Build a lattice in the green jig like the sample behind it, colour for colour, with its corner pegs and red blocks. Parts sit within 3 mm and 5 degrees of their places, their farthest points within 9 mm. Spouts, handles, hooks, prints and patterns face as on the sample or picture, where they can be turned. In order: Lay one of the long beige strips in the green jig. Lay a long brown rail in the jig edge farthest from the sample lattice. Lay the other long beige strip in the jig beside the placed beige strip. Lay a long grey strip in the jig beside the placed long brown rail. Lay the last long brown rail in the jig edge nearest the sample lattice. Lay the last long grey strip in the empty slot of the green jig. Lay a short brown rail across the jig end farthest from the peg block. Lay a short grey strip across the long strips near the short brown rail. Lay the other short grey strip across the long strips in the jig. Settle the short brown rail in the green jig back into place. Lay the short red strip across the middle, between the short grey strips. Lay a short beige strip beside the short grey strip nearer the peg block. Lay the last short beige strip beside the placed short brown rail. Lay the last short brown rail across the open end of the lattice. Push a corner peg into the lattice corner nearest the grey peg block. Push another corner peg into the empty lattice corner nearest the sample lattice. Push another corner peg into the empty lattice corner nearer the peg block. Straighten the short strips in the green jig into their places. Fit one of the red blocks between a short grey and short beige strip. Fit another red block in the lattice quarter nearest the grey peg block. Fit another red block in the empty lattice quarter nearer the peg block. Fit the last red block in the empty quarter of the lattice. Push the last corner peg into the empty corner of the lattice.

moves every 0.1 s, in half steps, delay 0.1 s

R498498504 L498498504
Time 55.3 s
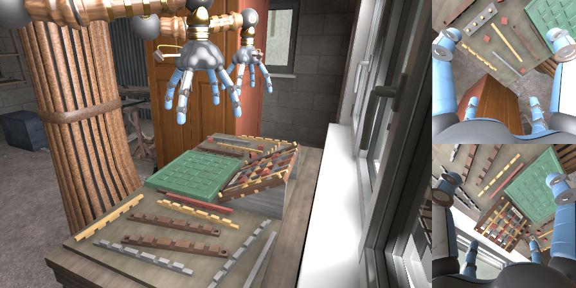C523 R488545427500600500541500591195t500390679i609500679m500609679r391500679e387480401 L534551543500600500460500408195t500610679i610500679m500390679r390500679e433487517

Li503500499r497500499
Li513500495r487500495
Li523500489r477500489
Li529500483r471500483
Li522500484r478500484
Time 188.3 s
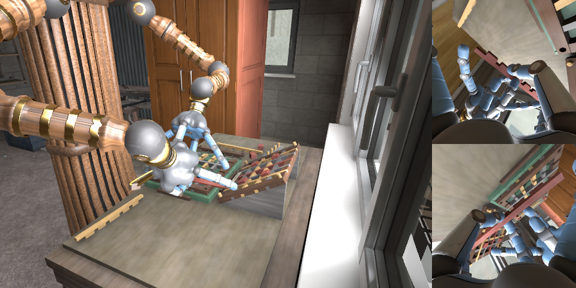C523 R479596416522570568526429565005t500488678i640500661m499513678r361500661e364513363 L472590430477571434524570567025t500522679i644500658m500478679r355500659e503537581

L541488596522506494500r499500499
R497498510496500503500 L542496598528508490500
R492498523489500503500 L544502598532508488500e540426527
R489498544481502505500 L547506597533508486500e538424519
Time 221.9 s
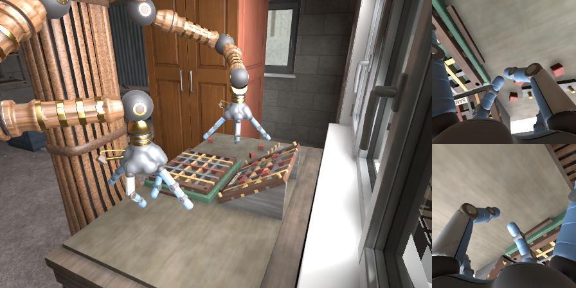C523 R447611413500600500545500589030t500476679i646500657m500525679r354500658e350532376 L529608524499600499498501600012t500516678i644500660m500485677r356500660e511506623

L596498537501466498500i503500497r497500497e499496506
L595500539501466498500e502494501
L596498537501466498500r496500496e502498496
L596498537501466498500e503502490
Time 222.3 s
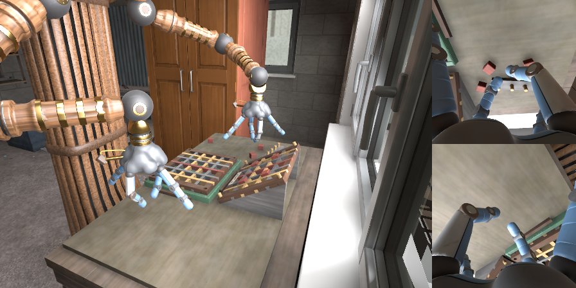C523 R447610413500600500545500589030t500476679i646500657m500525679r354500658e350532376 L547608531499600500475500597016t500518679i643500660m500483678r357500660e510506624

L596500537501468498500e506500485
L593502538501468498500e509500480
L585504533499468497500r497500497
L571510528499470497500
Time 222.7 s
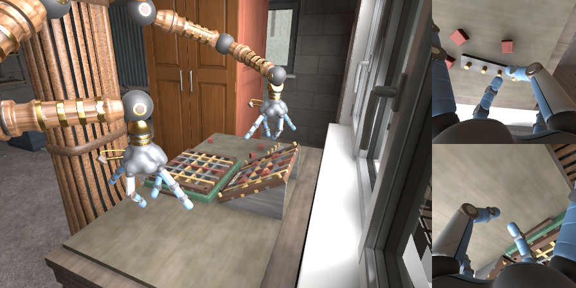C523 R447611413500600500545500589030t500476679i646500657m500525679r354500658e350532376 L569608540499600500452500588016t500518679i643500660m500483678r357500660e511505621

L545516518501480498500r496500496
L520520509502492496500
L505514503
hold
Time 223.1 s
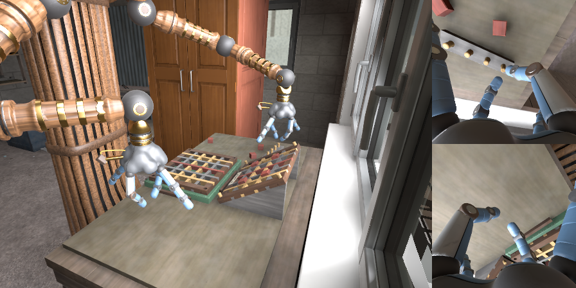C523 R447611413500600500545500589030t500476679i646500657m500525679r354500658e350532376 L578612543499600500441499581016t500518679i643500660m500482678r357500661e512508617

hold
hold
hold
L500506500500498500500
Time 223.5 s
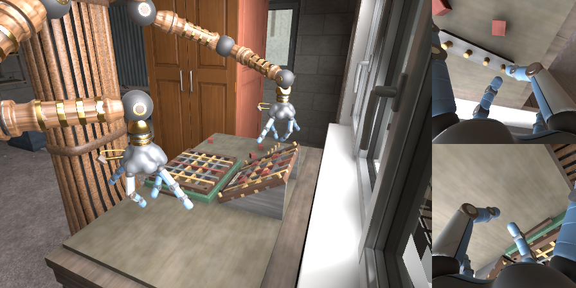C523 R447610413500600500545500589030t500476679i646500657m500525679r354500658e350532376 L578612543500600500441500581016t500518679i643500660m500482678r357500661e512508617

L500514500
L498520499
L498520499
L499518502
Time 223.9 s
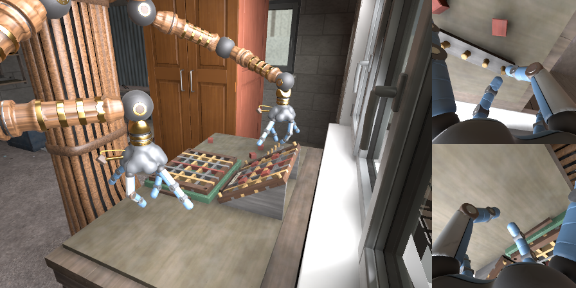C523 R447611413500600500545500589030t500476679i646500657m500525679r354500658e350532376 L578616543500600500441500580016t500518679i643500660m500482678r357500661e512510616

L499516502e501504489
hold
hold
hold
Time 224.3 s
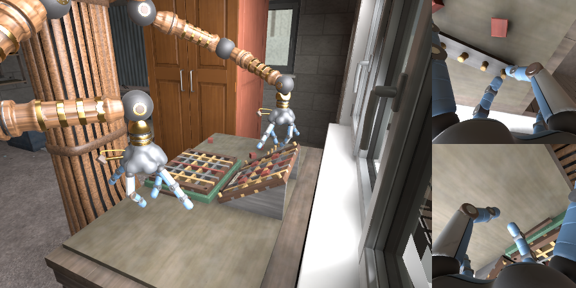C523 R447611413500600500545500589030t500476679i646500657m500525679r354500658e350532376 L578619543500600500441500580016t500518679i643500660m500482678r357500661e512511615

L499500502t500495500i503500497m500504501r497500497
hold
Lt500494500m500505500
L497498501t500494500m500507499
Lt500495497i503500497m500508495
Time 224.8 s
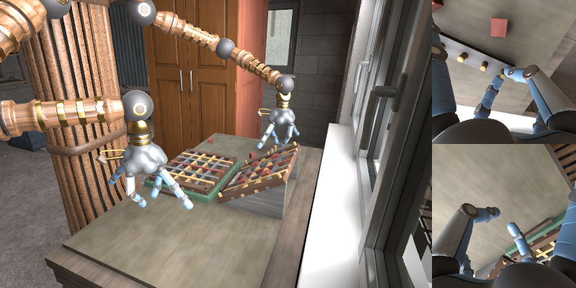C523 R447611413500600500545500589030t500476679i646500657m500525679r354500658e350532376 L578619543500600500441500580009t500514679i642500661m500485680r358500661e512511615

Lt500488491i500501500m500521486r499500499
Lt500480485i497500503m500532477r503500502
Lt500476483i494500505m500534474r506500505
L499490502i493500506r506500505
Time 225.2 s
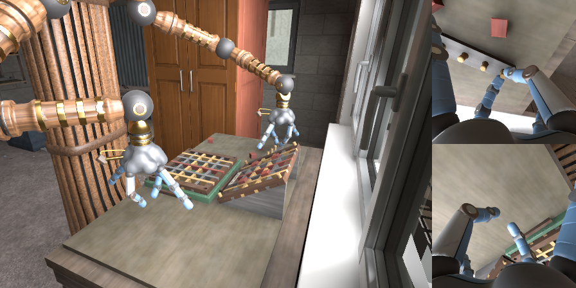C523 R447611413500600500545500589030t500476679i646500657m500525679r354500658e350532376 L578619543500600500441500580005t500512678i640500663m500488678r361500664e512511615

L497474501i493500505m500534474r504500503
L491458495498496499500i494500504r504500503
L480446487498488499500i494500504
L462450474500480500500i494500504r503500502e505482507
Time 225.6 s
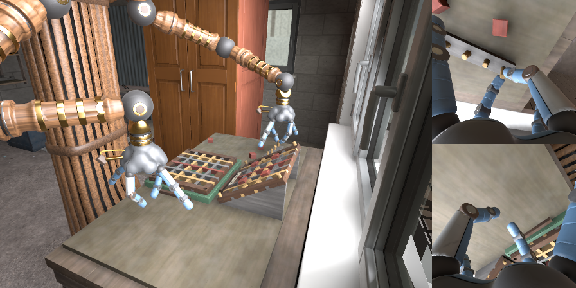C523 R447611413500600500545500589030t500476679i646500657m500525679r354500658e350532376 L577614542500600500440500580004t500512678i632500669m500488678r368500669e512509617

L437464456501474503500e503490499
L421480445499468502500e499508493
L415492439500468500500e498518487
L413498438500468500500e499522481
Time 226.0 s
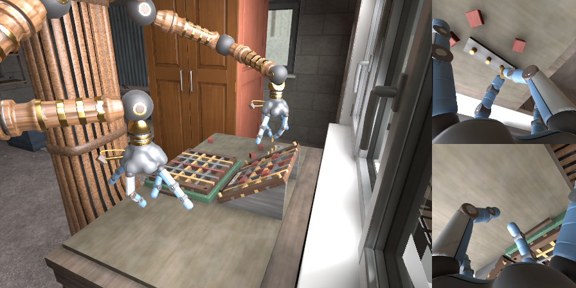C523 R447610413500600500545500589030t500476679i646500657m500525679r354500658e350532376 L565606533500600500425500566004t500512678i626500673m500488678r371500671e512507619

R499498502 L411498437499468502500e499524477
L412498440499468502500
L412500440499468502500
L413500438499468502500e498532462
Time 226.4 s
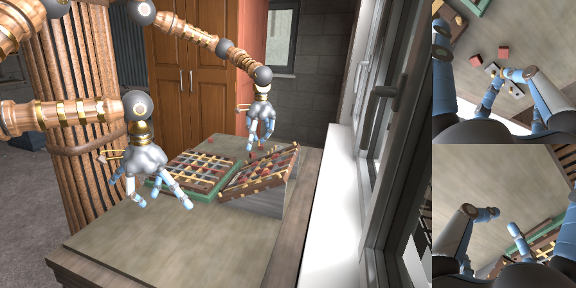C523 R447611413500600500545500589030t500476679i646500657m500525679r354500658e350532376 L546606519501600500411501546004t500512678i626500673m500488678r371500671e511513615

L413500438499466502500e499530456
L417502443500468500500
L424506447500470500500
L440514460499476502500
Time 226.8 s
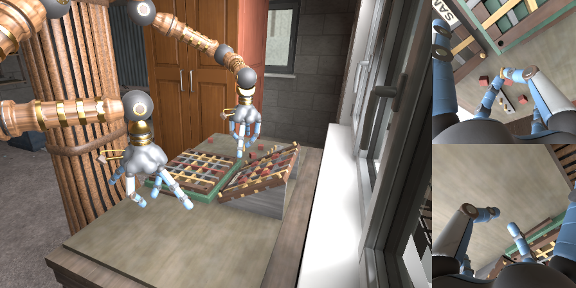C523 R447611412500600500545500589030t500476679i646500657m500525679r354500658e350532376 L528606506500600500403500522004t500512678i626500673m500488678r371500671e510520607

L462520477499484502500
L481516489
L494508499500498500500
hold
